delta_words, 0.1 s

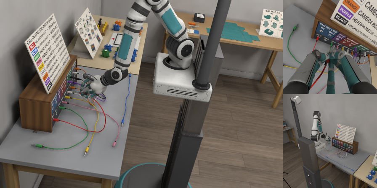R -182 927 1369, -70 68 22, 48 23 84, 4, tips 0 -9 144, 8 -2 143, 4 6 142, -4 14 146, -10 -8 145. Camera 1169, 7 55 83, 99 -13 0

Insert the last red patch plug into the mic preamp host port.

R left 8 down 5 away 47 ccw 4 tipright 1 open 10t500518487i475508479m486480481r515471476l528515477
